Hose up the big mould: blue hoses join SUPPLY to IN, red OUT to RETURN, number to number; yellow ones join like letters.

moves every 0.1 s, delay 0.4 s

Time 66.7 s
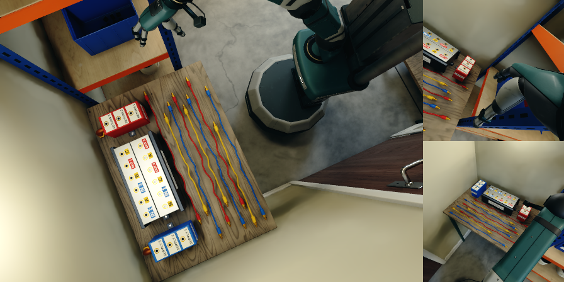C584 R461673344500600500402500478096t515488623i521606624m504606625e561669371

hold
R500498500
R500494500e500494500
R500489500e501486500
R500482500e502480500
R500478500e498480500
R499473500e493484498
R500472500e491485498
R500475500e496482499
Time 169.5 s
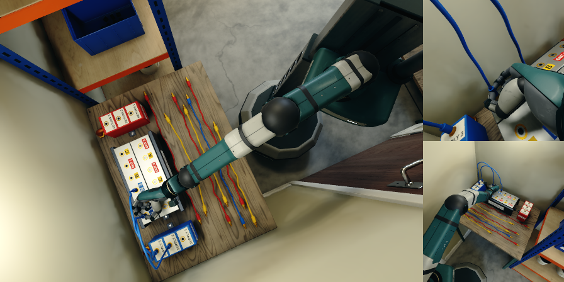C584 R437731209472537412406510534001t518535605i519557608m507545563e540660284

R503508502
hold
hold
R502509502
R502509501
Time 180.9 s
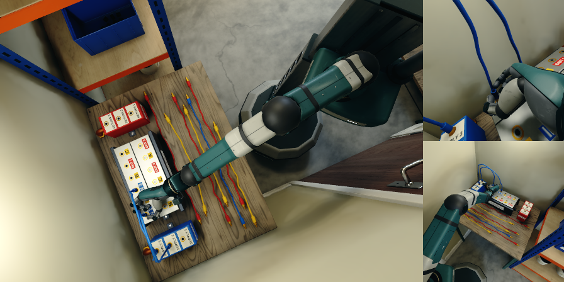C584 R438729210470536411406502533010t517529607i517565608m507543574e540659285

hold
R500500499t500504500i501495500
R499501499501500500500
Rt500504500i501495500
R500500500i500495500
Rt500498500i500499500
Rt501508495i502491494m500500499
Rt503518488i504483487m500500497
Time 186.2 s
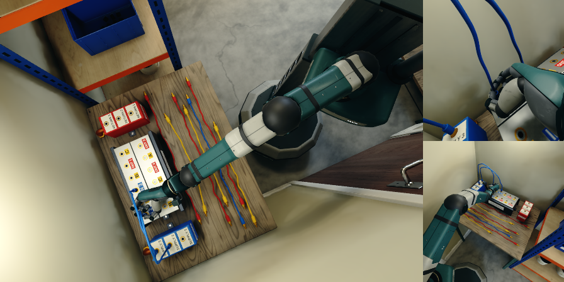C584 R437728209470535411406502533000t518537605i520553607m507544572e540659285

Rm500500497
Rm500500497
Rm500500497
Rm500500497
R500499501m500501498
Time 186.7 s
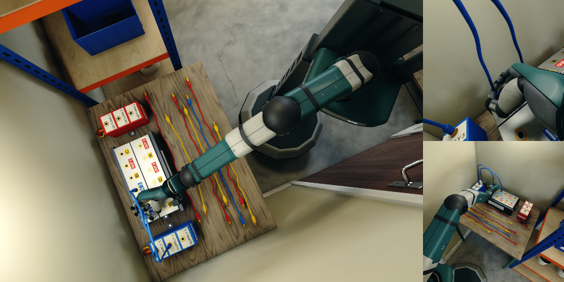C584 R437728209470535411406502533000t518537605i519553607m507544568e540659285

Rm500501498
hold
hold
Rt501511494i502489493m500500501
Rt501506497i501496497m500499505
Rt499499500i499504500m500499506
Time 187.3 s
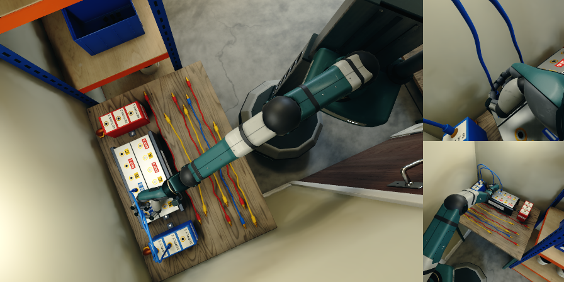C584 R437728209470535411406502533000t518537605i519553607m507545563e540659285

Rt499496501i498507501m500498508
Ri498507501m500499507
Rt500496501m500500506
Rt500499501i500501500m500500502
Rm500501501
R501500501
R501500502
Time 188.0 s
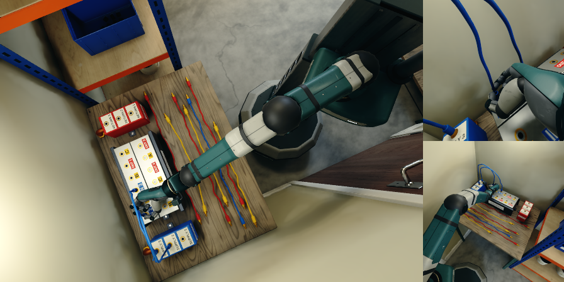C584 R437728209470535411406502533002t517534606i518560608m507543571e540659285

R501500502501500500500
hold
hold
hold
hold
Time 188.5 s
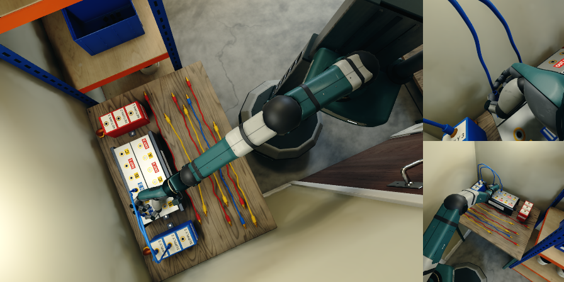C584 R437728210470535411406502533004t517533607i518561608m507544574e540658285

R500500499t500505500i500495500
R500500498499500500500
Ri501495500
Rt500497499i500499499
Rt501509493i502489493m500500499
Rt503520485i505479484m500500497
Rt505528479i507475478
Rt504524484i506478483m500500497
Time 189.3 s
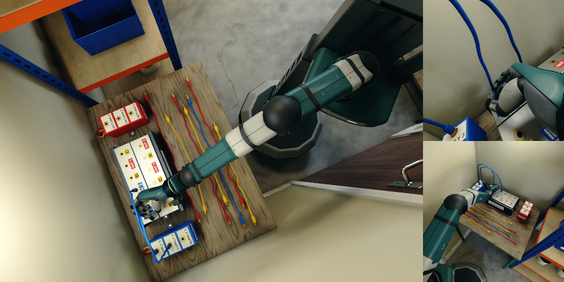C584 R438728209470535411406502533000t518537607i518557609m507544574e540658285

Rt504525482i506477482m500500497
Rm500500497
Rm500500497
Ri506476482m500500497
Rm500500497
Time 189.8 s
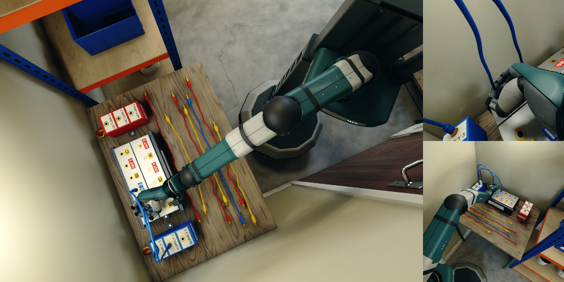C584 R438728209470535411406502533000t518540603i519554605m507544571e540659285

Rm500500497
Rt504525481m500500497
Rt504525482
Rt502519488i504482488m500500501
Rt500505497i501495497m499500506
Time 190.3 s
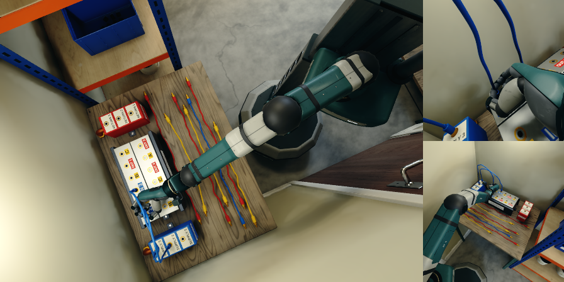C584 R438728209470535411406502533000t518540604i519554605m507544566e540658285

Rt499495502i499505502m499498508
Rt500494502i499507502
Rt500494503i499507502m500500502
Ri499505501m500500502
Rt500499500i500501500
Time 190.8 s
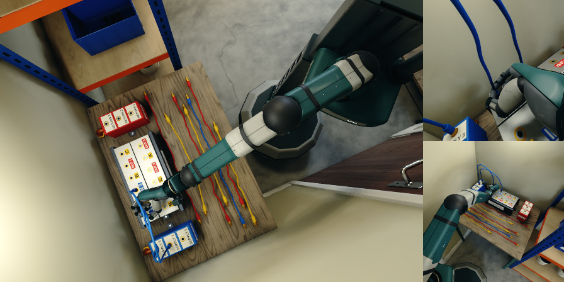C584 R438728209470535411406502533000t518539604i519554606m507544565e540658285

Rm500500502
R500500501m500501502
R500500502501500500500i500499500
hold
hold
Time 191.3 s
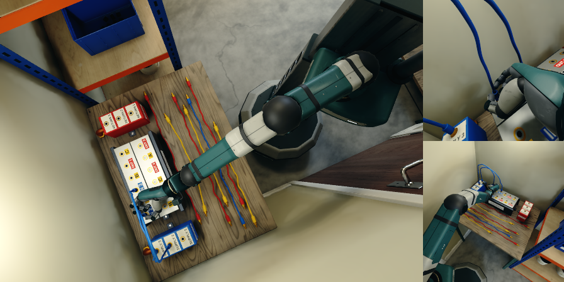C584 R438728210470535411406502533005t518532607i518562608m506542572e540658285

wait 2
Rt500504500i501495500
R501500500
Ri501495499
Rt500499500i500499499
R500500500t501509494i502489493m500500499
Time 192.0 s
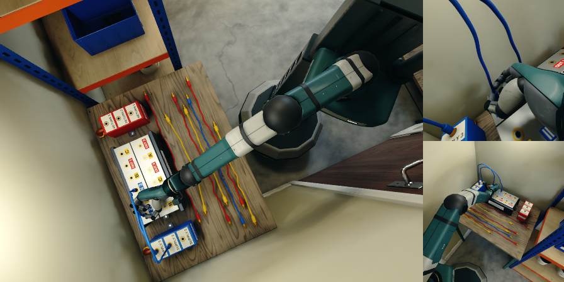C584 R438728210470536412406502533004t518533606i518561608m506543574e540658285

Rt503520486i504480485m500500497
Rt504527479i506474478
Rt504526481i505476480m500500497
Rt503525483i505477483m500500497
Rt503524485i505478485m500500497
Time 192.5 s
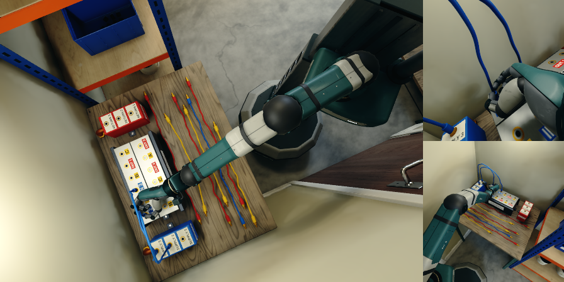C584 R438728210470536412406502533000t518535606i519557608m506543574e540658285

Rt503524484i505477484m500500497
Rm500500497
Rt504525482i506476482m500500497
Rm500500497
Rm500500497
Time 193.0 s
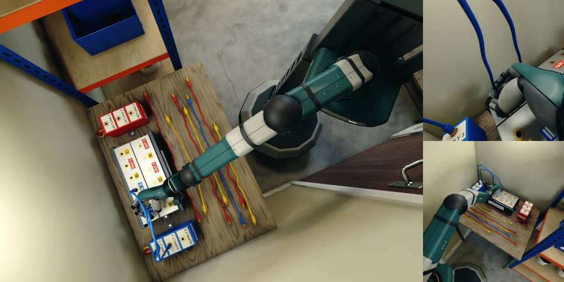C584 R438727210470536412406502533000t519539603i519553605m506543569e540658285

hold
R500501500t502518489i504483489m500500501
R500500500t500504498i500498498m500500507
Rt499492504i498509502m500500506
Rt499490504i498511502
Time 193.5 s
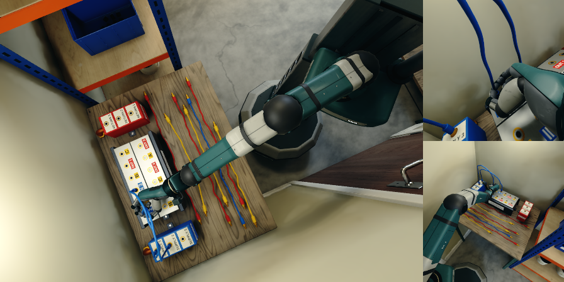C584 R438727210470536412406501533000t519539603i519553605m506543565e540658285

R500503500t499489504i498511502m500500502
R500505499t500495500i499505501m500500502
R499507499499500500500t500499499i500501500m500500505
R499507499t500501499i500499500
hold
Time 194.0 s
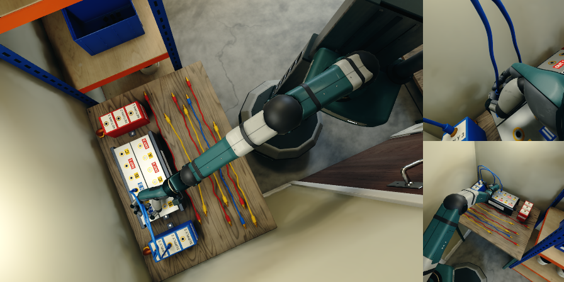C584 R438727210470536412406502533000t518536605i519558606m506543569e540658285

R500502500i500499500
Ri500498500
Rm500501500
hold
Ri500498499
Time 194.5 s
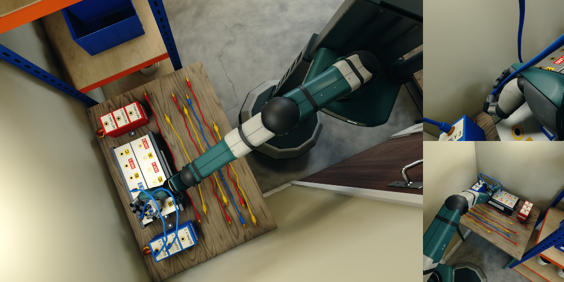C584 R437730210470535411406502533010t517529607i517565608m506543574e540660285

hold
hold
R499502500502500499500
R498505499504499499500m499501501
R497507499505499499500
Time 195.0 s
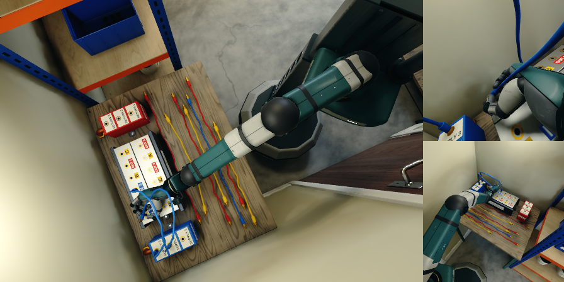C584 R437731210470535411406502533009t517529607i517565608m506544574e540660285

R497507499504499499500
R498504500503499499500m500499500
Ri500501500
Ri500501500
R500500500500500500500
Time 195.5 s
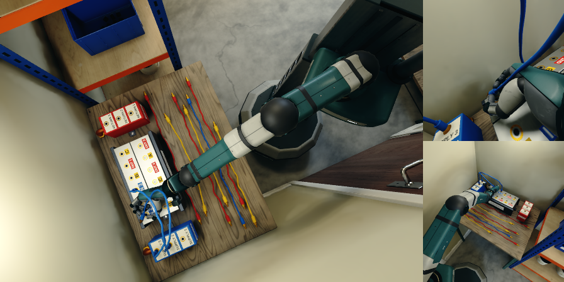C584 R437733209471540413405502532009t517530607i518564608m506544575e539661284

hold
Ri500499500
R499500499t500505500i500495500
R497502496501499500500
R496503494502499499500i500495500
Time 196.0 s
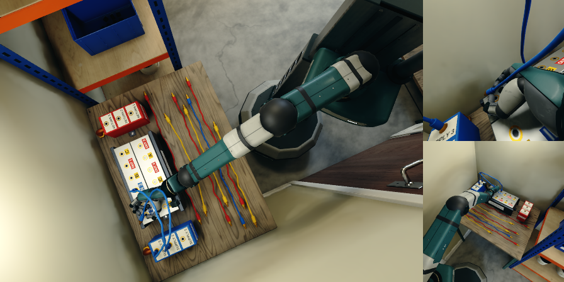C584 R436734209472542414405501532009t517530607i518565608m506543574e539662284

R497503496502499499500i501495500
Ri501495500
Rt500497499i500499499
Rt501501498i500497498m500501499
Rt501507497i501493496m501500497
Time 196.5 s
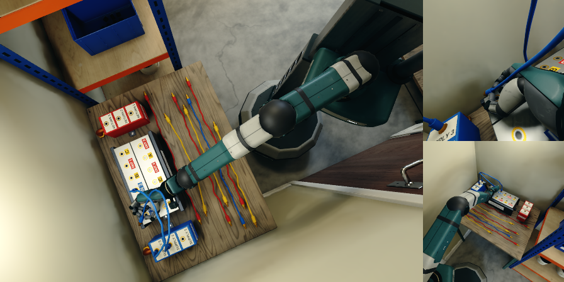C584 R435735208473544414405501531003t517534607i518561608m506543574e539664284

R500499500t501509497i502491496
Rt501506498i501494497m500500497
Rt501503499i501496499m500500497
Rt500502499i500498500m500500497
Rt500500501i500500501m500500497
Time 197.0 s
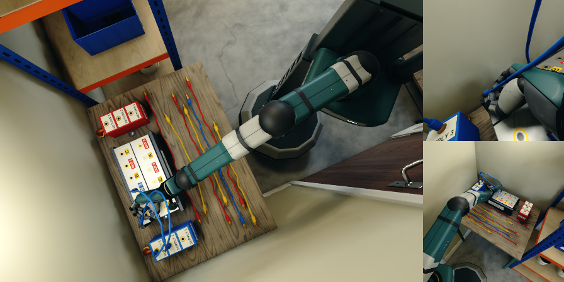C584 R435735208473545415405501531000t518535605i519556607m506543573e539664284

Rt500501500i500499500m500500497
Ri500499500m500500497
Rt500502500i500498500m500500497
Rm500501498
hold
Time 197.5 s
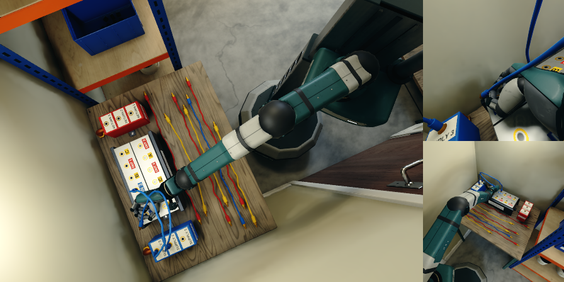C584 R435735207473545415405501531000t518539605i520551606m507543568e539664284

Rt500499500i500502500m500500502
Rt500495501i499507501m500498504
Rt500493501i499510501m500500506
Ri499509501m500500504
Ri499506500m500500503
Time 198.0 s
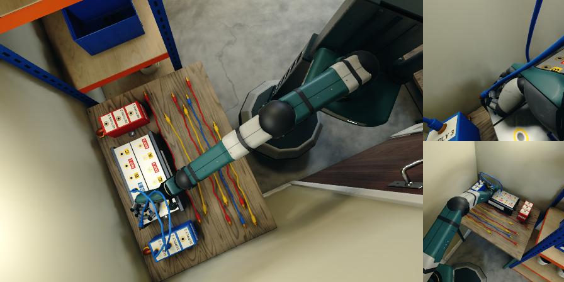C584 R435735207473545415405501531000t518539606i519551607m507544565e539664284

Rm500500502
Ri499500500m500500504
Ri500499500m500500502
Rm500500502
hold
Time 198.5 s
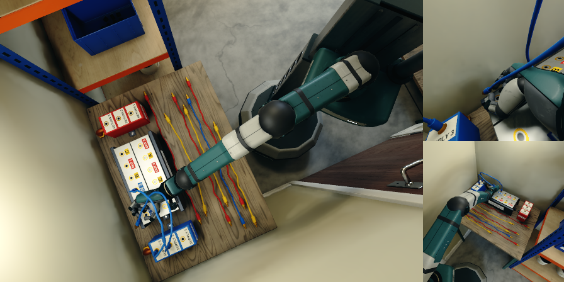C584 R435735207473545415405501531004t518533606i518561608m507543570e539664284

R501497501
R503495502
R502495502
hold
hold
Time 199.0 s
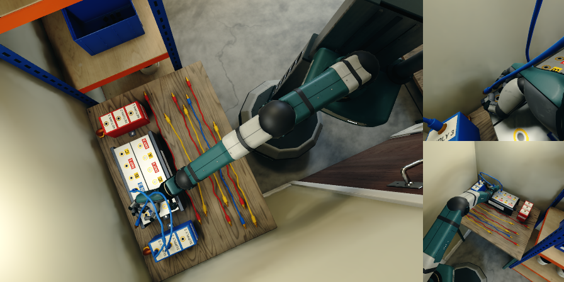C584 R435735208473545415405501531005t518532607i518562608m507543574e539664284

hold
Rt500499500i500501500
Rt499491500i499509500
Ri499511500
Ri499507500
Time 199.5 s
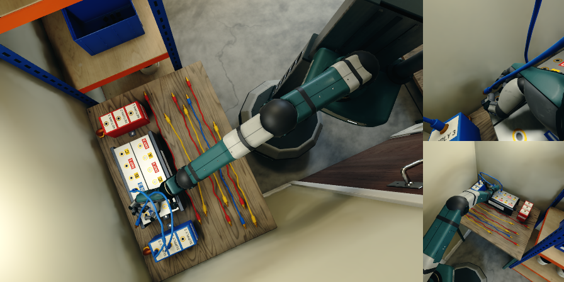C584 R436733208473545415405501531005t518532607i518562608m507543574e539662284

hold
Ri500499500
hold
R500499500499500502500
R499498499498500506500
R497497499497499509500
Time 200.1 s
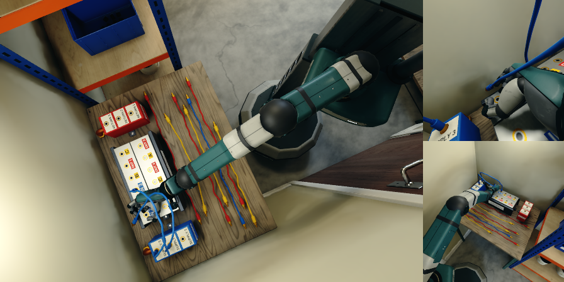C584 R436733208473545415405501531018t517524607i517571608m507543574e539662284

R497497499496500510500
R498497500497500507500
hold
R500499500499500501500
hold
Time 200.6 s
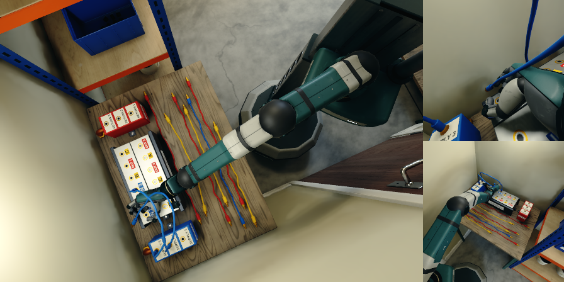C584 R435732208471540413405495530018t517523607i517571608m507543574e539664284

hold
R500500500
R501500501501500501500
R504497503503499502500
R509494506505499505500
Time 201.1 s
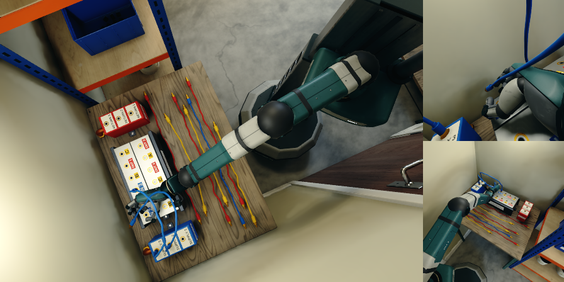C584 R434731208468536412405490530018t517523607i517571608m507543574e538666284

R515491510508498509500
R518491513511497511500
R517492512513497512500
R514494510514497513500
R513496508514497513500
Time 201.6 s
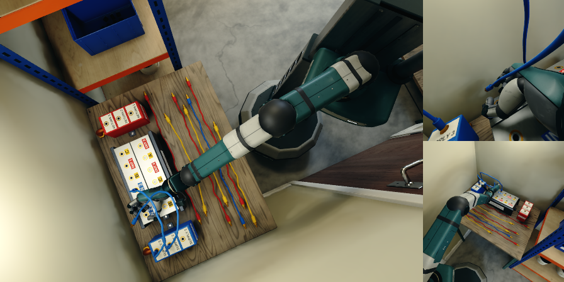C584 R436731209468538413405486529018t517523607i517571608m507543574e539663284

R512497508513497512500
R511497507512498511500
R509498506510498509500
R506499504508499506500
R504499502505499504500
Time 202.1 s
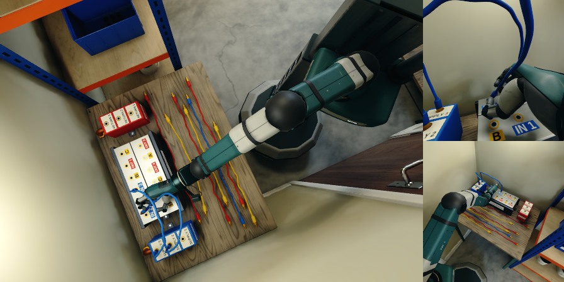C584 R444727216462550422411457516018t517523607i517571608m507543574e542654287

hold
R501500500501500501500
hold
hold
hold
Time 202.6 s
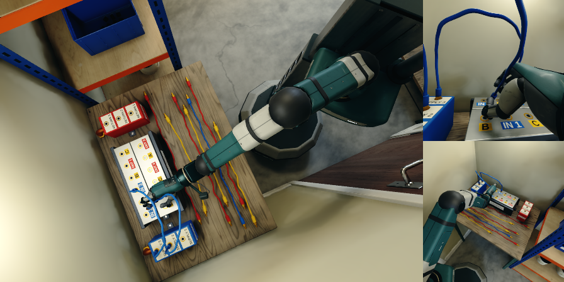C584 R448727219456556429417444507018t517523607i517571608m507543574e543650288

hold
hold
hold
R499500500503500500500t500504500i500497500
R497501500506500499500t500503499i500497499
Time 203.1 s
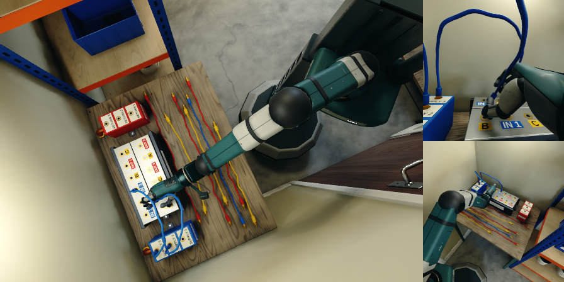C584 R448727219456556429418444507018t517523607i517571608m507543574e543650288

R494502500510499499500t501504500i501495500
R493503501513499499500t500502499i500498499
R494504501514498499500t500502500i500498500
R495503501512498498500t500501499i500498499
R496502501509499498500t500501501i500499501
R496501501506499499500t500501499i500497499
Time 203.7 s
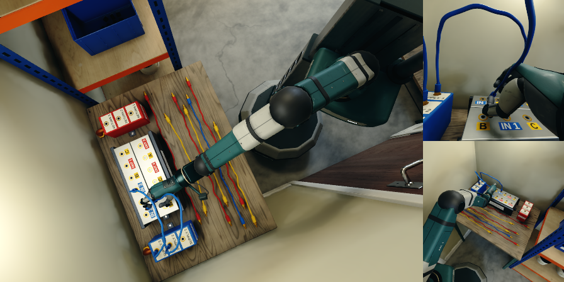C584 R446728219457561434417444502014t517526606i517568607m507543574e543649288

Rt500499500i500500501
Rt500499500m499501501
Rt500499501
hold
hold
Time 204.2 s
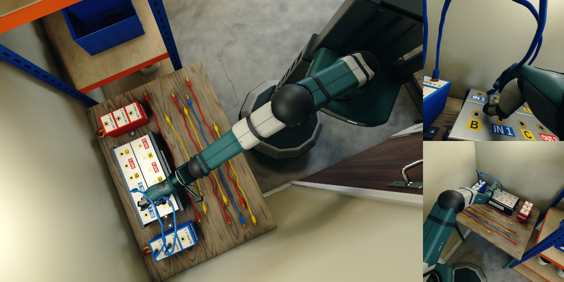C584 R444729220460574446416447489010t517529606i517565607m507543574e544648289

hold
Rt500505500i500495500
hold
Ri501494500
Ri501494500
Rt501501500i501494500
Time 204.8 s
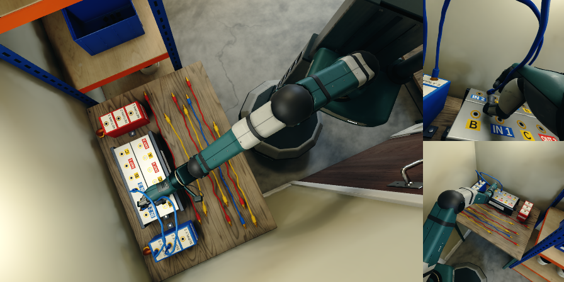C584 R444729220460574446416447489011t517528607i518566608m506544575e544648289

Rt500502500i500494499
Rt500503500i500494499
Rt500503500i501494499
Rt500503499i501495499
Rt500503500i501495499
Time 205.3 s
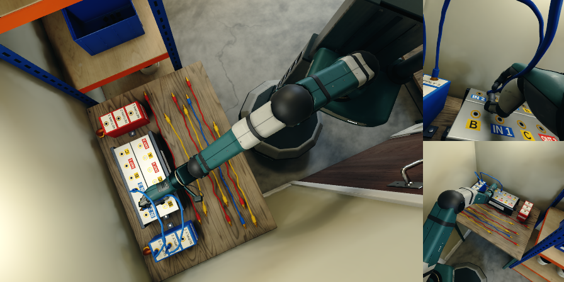C584 R444730220460574446416447489003t517533607i519558609m506544575e544648289

Rt500503500i500495499
Rt500504500
Rt500505500
Rt500505500
Rt500505500
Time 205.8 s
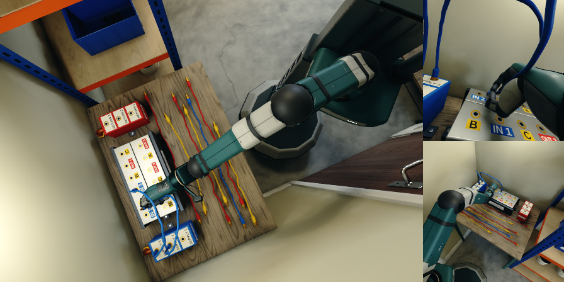C584 R444730220460574446416447489000t517537606i519551608m506544575e544648289

Rt501506499
Rt501507498
Rt501507498i501497498
Rt501504497i501496497m500500499
Rt502507495i502493495m501500497
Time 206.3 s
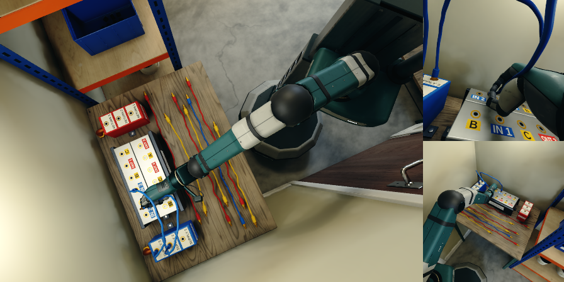C584 R444730220460574446416447489000t517539608i519550609m506544575e544648289

Rt502511493i502490493
Rt502511493i501490493m500500497
Rm500500497
Rm500500497
Rm500500497
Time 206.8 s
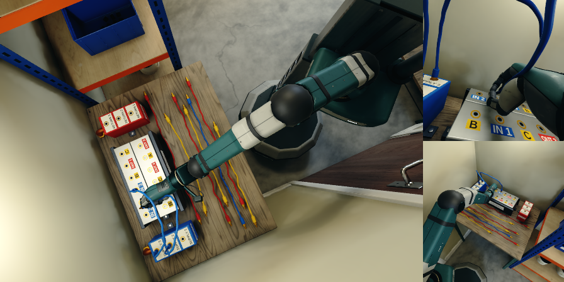C584 R444730220460574446416447489000t517541608i520551609m506544574e544648289

Rm500500497
Rm500500497
Rm500500497
Rm500500497
Rm500500497
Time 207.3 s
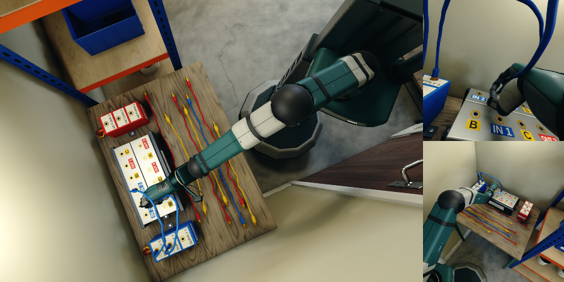C584 R444730220460574446416447489000t516541607i520550608m506545571e544648289

Rm500500497
Rm500500497
Rm500500497
hold
Rm500499498
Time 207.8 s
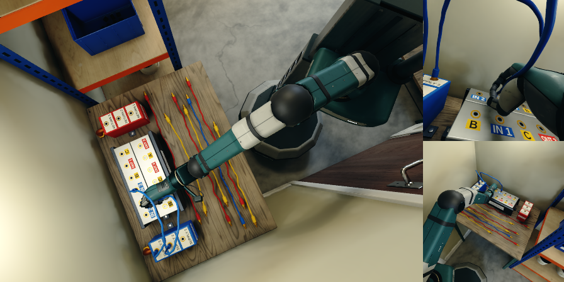C584 R444730220460574446416447489000t516541607i520550608m506546567e544648289

hold
hold
hold
hold
hold
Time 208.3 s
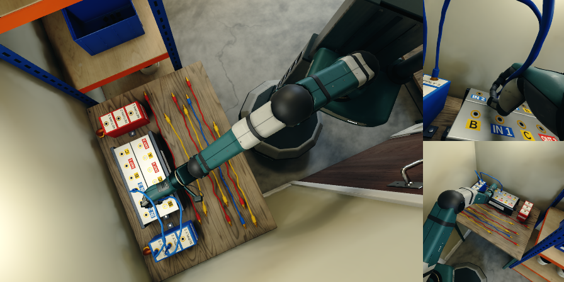C584 R444730220460574446416447489000t516541607i520550608m506546564e544648289

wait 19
R506496504503499500500
R512493508506499499500
R520489514509498498500
R525489518511497497500
R528492521512497497500
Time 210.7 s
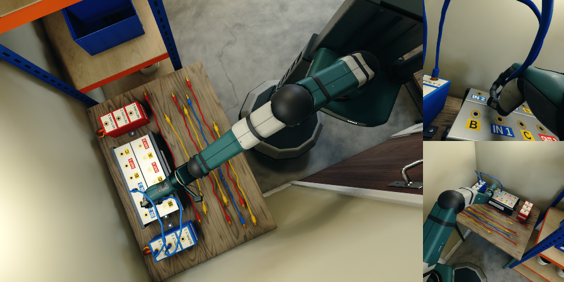C584 R444730220460574446416447489000t516541607i520550608m506545563e544648289

R528496522512497497500
R528499522512497496500
R528501522512496496500
R528502523512496496500
R527504523512496496500
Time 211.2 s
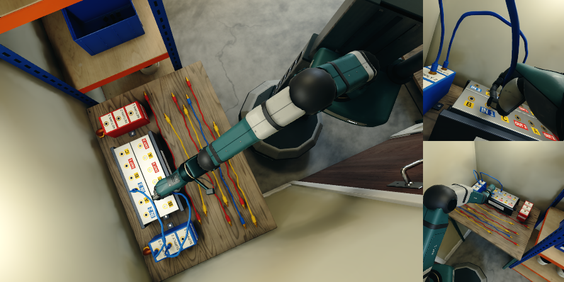C584 R456725229465584459415453476000t516541607i520550608m506545563e551636293

R525508523511496495500
R522514524511497495500
R516519524510497496500
R511524523510498496500
R508527522509498496500
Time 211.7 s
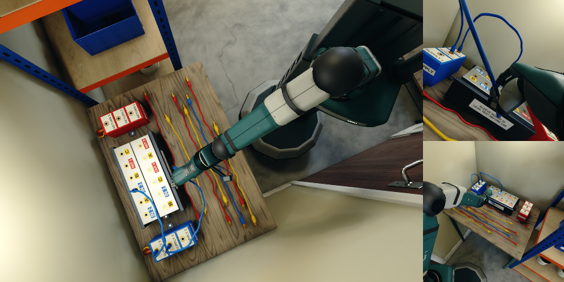C584 R471727242473593475415465462000t516541607i520550608m506545563e559625299

R507528522508498496500
R506526520507499496500
R505521516506499497500
R503516512505499498500
R502511509503499498500
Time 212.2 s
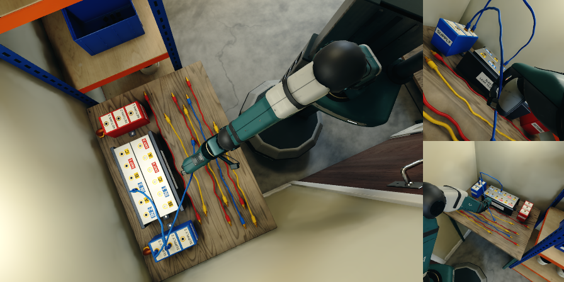C584 R478739255480598491415478453000t516541607i520550608m506545563e560624302

R501506505
hold
R500500501500500500500
hold
hold
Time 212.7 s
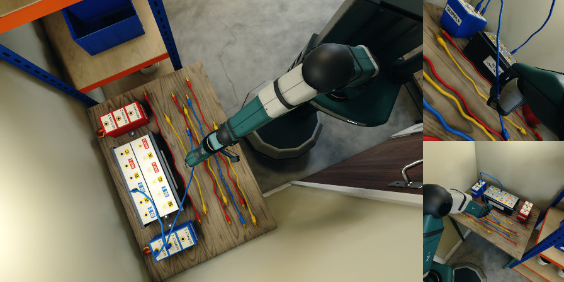C584 R480748262485599499415486450000t516541607i520550608m506545563e556627302

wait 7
R501503496500499499500
R501506490501498499500
R502510484501497498500
R502512481501497497500
R503513479501497497500
R504514478501496497500
